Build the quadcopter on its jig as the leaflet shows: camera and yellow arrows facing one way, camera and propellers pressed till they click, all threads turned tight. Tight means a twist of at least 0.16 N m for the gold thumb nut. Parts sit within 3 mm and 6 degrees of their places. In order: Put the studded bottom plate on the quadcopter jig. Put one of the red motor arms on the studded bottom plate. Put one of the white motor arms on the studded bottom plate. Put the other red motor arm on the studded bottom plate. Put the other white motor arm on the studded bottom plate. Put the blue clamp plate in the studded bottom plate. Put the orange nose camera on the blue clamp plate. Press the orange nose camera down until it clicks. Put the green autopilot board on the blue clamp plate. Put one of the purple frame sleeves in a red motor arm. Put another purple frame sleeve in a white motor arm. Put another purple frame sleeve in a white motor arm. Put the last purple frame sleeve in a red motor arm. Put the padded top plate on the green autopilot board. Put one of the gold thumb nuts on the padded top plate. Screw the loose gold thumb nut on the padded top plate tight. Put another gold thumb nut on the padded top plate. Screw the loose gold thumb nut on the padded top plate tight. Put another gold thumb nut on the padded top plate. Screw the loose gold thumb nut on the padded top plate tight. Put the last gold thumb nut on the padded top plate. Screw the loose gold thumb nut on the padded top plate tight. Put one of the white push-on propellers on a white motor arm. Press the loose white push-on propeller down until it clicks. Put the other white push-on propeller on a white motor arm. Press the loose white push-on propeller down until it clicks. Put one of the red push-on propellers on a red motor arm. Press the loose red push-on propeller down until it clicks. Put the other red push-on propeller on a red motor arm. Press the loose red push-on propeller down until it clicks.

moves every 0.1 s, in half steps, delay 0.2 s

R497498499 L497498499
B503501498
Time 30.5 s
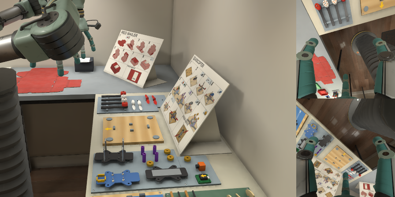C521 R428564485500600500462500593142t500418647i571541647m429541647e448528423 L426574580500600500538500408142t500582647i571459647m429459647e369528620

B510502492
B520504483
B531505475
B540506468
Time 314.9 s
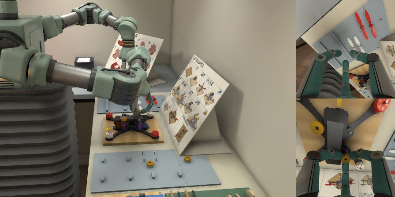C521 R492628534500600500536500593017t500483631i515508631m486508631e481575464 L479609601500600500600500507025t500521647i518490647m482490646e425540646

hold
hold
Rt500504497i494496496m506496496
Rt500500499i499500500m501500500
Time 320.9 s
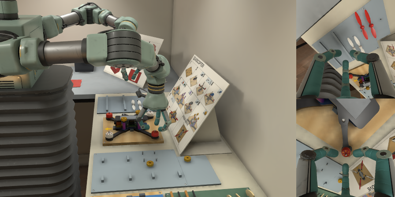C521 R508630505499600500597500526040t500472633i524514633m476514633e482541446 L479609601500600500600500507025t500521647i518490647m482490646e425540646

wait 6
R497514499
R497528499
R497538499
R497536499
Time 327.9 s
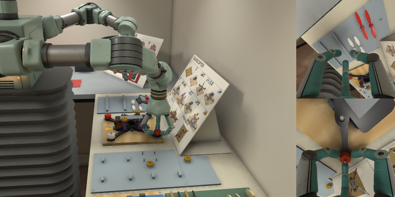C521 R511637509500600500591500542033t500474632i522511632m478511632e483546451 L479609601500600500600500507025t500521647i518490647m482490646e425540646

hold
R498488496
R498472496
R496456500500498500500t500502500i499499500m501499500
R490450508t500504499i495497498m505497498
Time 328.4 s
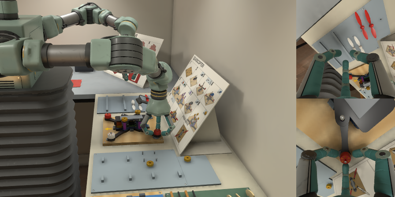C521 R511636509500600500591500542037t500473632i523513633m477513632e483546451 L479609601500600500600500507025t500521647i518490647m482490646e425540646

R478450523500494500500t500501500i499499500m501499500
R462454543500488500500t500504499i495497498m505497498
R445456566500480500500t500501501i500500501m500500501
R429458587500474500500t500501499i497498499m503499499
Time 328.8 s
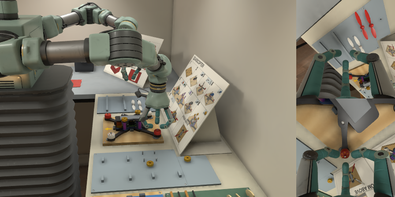C521 R510629510500600500590500543031t500476632i520512632m480512632e483542451 L479609601500600500600500507025t500521647i518490647m482490646e425540646

R421460598500472500500t500499501i501501501m499501501
R422468595500474500500
R432480580500478500500t500500501
R449492560500484500500
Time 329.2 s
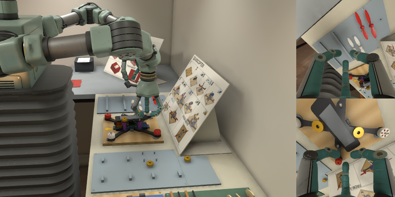C521 R499623524500600500584500555028t500477632i519511632m481511632e483537459 L479609601500600500600500507025t500521647i518490647m482490646e425540646

R467500539500488500500
R481502519
hold
hold
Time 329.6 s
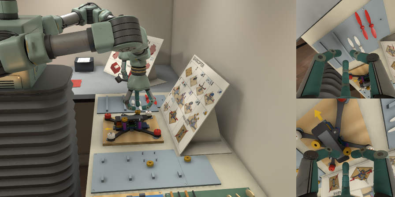C521 R492622534500600499578500562030t500477633i520512632m480512632e482535469 L479609601500600500600500507025t500521647i518490647m482490646e425540646

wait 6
R498498496
hold
hold
R499498498
hold
R499504498
R501516497
R502524495
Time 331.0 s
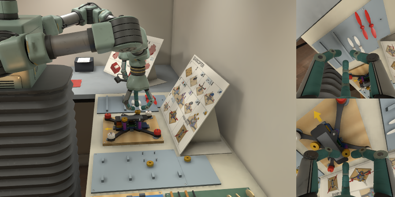C521 R491622534500600500578500563030t500477633i520512632m480512632e482536470 L479609601500600500600500507025t500521647i518490647m482490646e425540646

R502528495
R500522496
R498514496
hold
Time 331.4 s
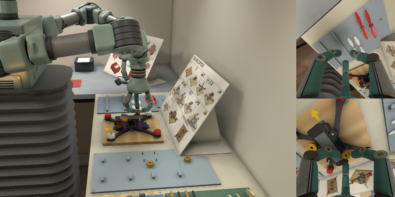C521 R492625534500600500578500563030t500477633i520512632m480512632e482538470 L479609601500600500600500507025t500521647i518490647m482490646e425540646

R497500499
hold
hold
Rt500508500i494496500m506496500
Rt500513500i490494500m510494500
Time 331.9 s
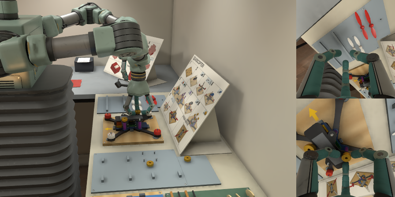C521 R492628534500600499578500563030t500477633i520512632m480512632e482539470 L479609601500600500600500507025t500521647i518490647m482490646e425540646

Rt500511500i490494500m510494500
Rt500499498i498499497m501500498
Rt500502494i493495492m504498494
Rt500506492i488492488m509495490
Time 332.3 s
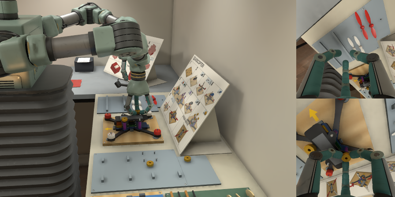C521 R492627534500600500578500563018t500484635i516510635m486508634e482539471 L478609601500600500600500507025t500521647i518490647m482490646e425540646

R499498498500522500500t500505496i491494493m506497495
R498496496502566499500i492495495
R498496496502610499500m504498497e504524491
R498496496502638499500
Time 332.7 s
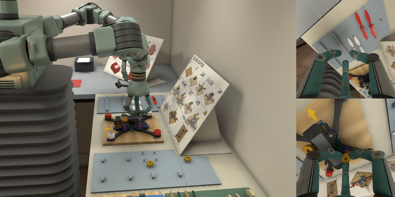C521 R492628534500600499581500559018t500483631i516509631m487507630e482539471 L479609601500600500600500507025t500521647i518490647m482490646e425540646

R498496496500650500500
R499496498500654500500t500506496i491494493m506497496
R499496498500656500500t500507495i490493492m508496495
R497496499500658500500t500508495i488492491m509495494
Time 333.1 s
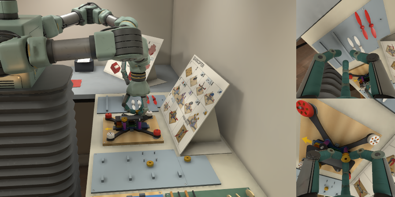C521 R492628534500600500600500493018t500483631i516509631m487508630e483542469 L479609601500600500600500507025t500521647i518490647m482490646e425540646

R499496498500658500500
R499496498500656500500i489493492
R499496498500656500500
R499496498500656500500
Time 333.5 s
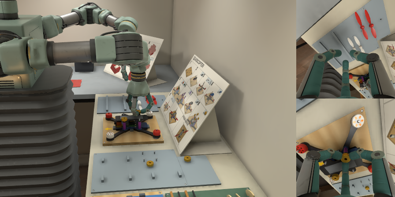C521 R492628534499600500561500421017t500483631i515509631m486507630e483546468 L479609601500600500600500507025t500521647i518490647m482490646e425540646

R501496497499656498500
R501496497499656498500
R501496497499656498500
R501496497502656499500i490492492
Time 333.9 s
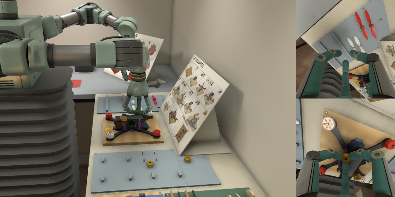C521 R491628534499600500483500402017t500483631i515509631m486507630e484550467 L479609601500600500600500507025t500521647i518490647m482490646e425540646

R501496497500656500500e499542494
R500496496500656500500
R500496496500658500500
R498496496500658500500
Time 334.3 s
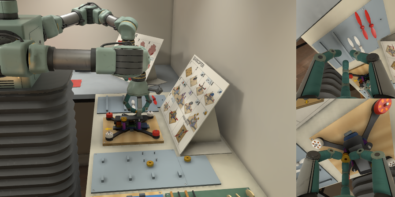C521 R492628534500600500415500447017t500483631i515509631m486507630e484554465 L479609601500600500600500507025t500521647i518490647m482490646e425540646

R498496496500658500500
R498496496500656500500
R497496495498656501500
R497496495498656501500t500508495i490491492
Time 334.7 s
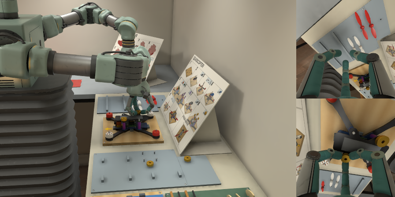C521 R492628534500600501404500528017t500483631i515509631m486507630e483561464 L479609601500600500600500507025t500521647i518490647m482490646e425540646

R495496496498656501500
R495496496500656500500
R495496496500656500500
R494496497500656500500
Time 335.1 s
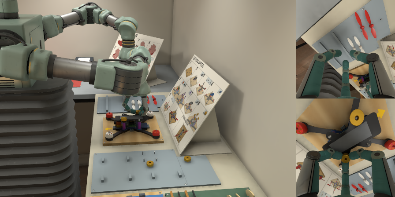C521 R492628534500600500457500590017t500483631i515509631m486507630e483567464 L479609601500600500600500507025t500521647i518490647m482490646e425540646

R494498497500634500500
R495496498500590500500
R495498498500546500500
hold
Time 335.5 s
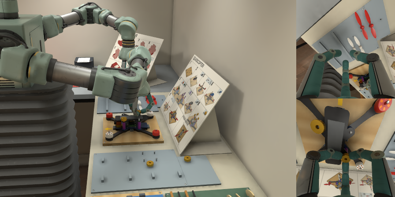C521 R492628534500600500534500594017t500483631i515509631m486508630e481573464 L479609601500600500600500507025t500521647i518490647m482490646e425539646

hold
hold
Rt500506496i492492494m507496496
Rt500502499i497497498m503498499
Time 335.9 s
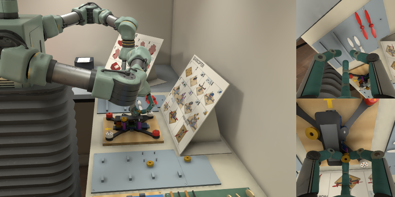C521 R492628534500600500546500589017t500483631i515509631m486508630e481575465 L479609601500600500600500507025t500521647i518490647m482490646e425540646

Rt500499500i501500500m499500500
Rt500498500i501501500m498501500
Rt500497500i502501500m498502500
Ri502501500m498502500
Rt500498500
Rm499501499
R498496496500494500500
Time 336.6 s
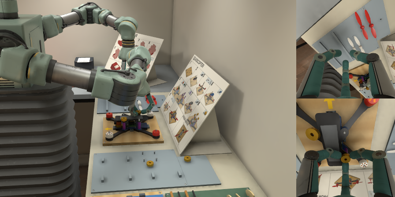C521 R492628534500600500546500589024t500479631i518510631m483510631e481575465 L479609601500600500600500507025t500521647i518490647m482490646e425540646

R498496496500458500500t500499500m499500500
R498494496500412500500t500499501m498501502
R499494498500372500500t500499501i501501501e509466500
R499494498500352500500t500499501
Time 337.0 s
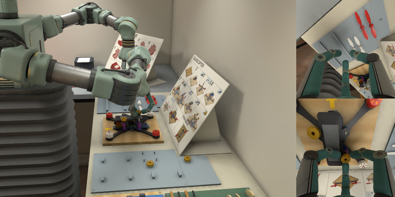C521 R492628534500600500537500593026t500478631i518511632m482510631e481574465 L479609601500600500600500507025t500521647i518490647m482490646e425540646

R497496499500346500500
R496498497500344500500m499501500
R497496499501344502500i501500500
R498498496501344502500
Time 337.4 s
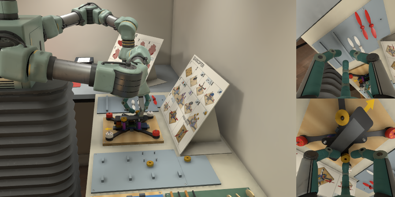C521 R492628534500600500462500592028t500477632i519511632m481511632e482569464 L479609601500600500600500507025t500521647i518490647m482490646e425540646

R498496496501344502500
R499498498502344499500
R499496498502344499500
R497498499502344499500
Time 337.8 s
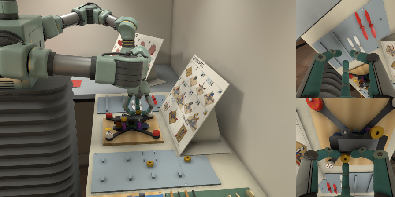C521 R492628534499600500406500533030t500477632i520511632m480512632e483562464 L479609601500600500600500507025t500521647i518490647m482490646e425540646

R499496498500342500500
R498498496500342500500
R498498496500342500500
R498496496500344500500
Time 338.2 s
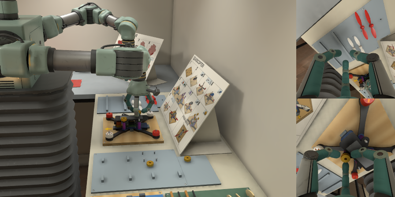C521 R492628534500600500412500452030t500477632i520511632m480512632e484555465 L479609601500600500600500507025t500521647i518490647m482490646e425540646

R496496497500344500500e499480507
R497496499502344499500
R497498499502344499500
R499498498502342499500
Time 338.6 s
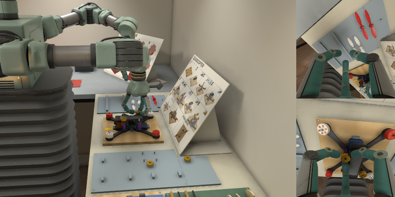C521 R492628534500600500477500403030t500477632i520511632m480512632e484550466 L479609601500600500600500507025t500521647i518490647m482490646e425540646

R498498496500342500500
R499496498500342500500
R498498496500344500500
R499496498500344500500
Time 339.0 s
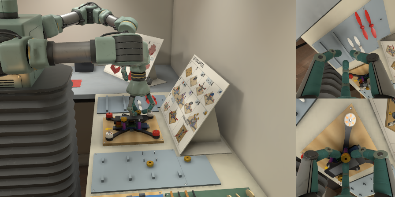C521 R492628534500600500558500418030t500477632i520511632m480512632e484546467 L479609601500600500600500507025t500521647i518490647m482490646e425539646

R496498497500344500500
R497498499500342500500
R497498499500342500500
R498498496500348500500
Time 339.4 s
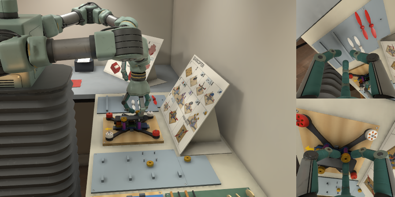C521 R492628534500600500599500489030t500477632i520511632m480512632e483542469 L479609601500600500600500507025t500521647i518490647m482490646e425539646

R499496498500386500500
R498496496500432500500
hold
hold
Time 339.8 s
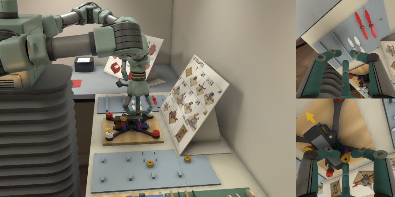C521 R492628534500600500580500560030t500477632i520511632m480512632e483540470 L479609601500600500600500507025t500521647i518490647m482490646e425539646

hold
hold
Rt500508500i493497500m506496500
Rt500512500i490494500m510494500
Ri490494500m510494500
